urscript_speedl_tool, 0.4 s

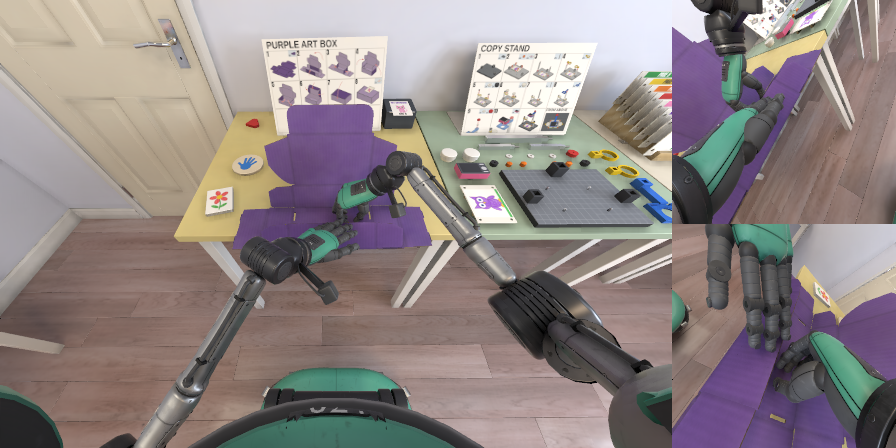R 40 501 400, 2 99 11, -100 1 3, 14, tips 15 32 124, 21 60 125, 4 62 125, -12 62 122, -27 64 110. L -19 494 258, 6 100 7, -59 9 -80, 30, tips 55 -104 74, 27 -144 97, 6 -154 101, -20 -149 92, -39 -121 88. Base. Head 0 45. Camera 1278, 0 79 61, 100 0 0

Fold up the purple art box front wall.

speedl(in_tool([0.000, 0.000, 0.000, 0.00, 0.00, 0.00]), a=5) # right
rq_move(193) # right
set_thumb([0.000, 0.000, 0.000]) # right
set_index([0.000, 0.004, 0.003]) # right
set_middle([0.000, 0.000, 0.000]) # right
set_ring([0.000, 0.000, 0.000]) # right
set_little([0.000, 0.000, 0.000]) # right
speedl(in_tool([0.033, 0.033, 0.006, 0.33, 0.00, 0.01]), a=5) # left
rq_move(175) # left
set_thumb([0.000, 0.000, 0.000]) # left
set_index([0.000, 0.000, 0.000]) # left
set_middle([-0.002, -0.001, 0.000]) # left
set_ring([0.002, 0.002, 0.004]) # left
set_little([0.000, 0.000, 0.000]) # left
set_base([0.000, 0.000, 0.000])
set_head([0.00, 0.00])
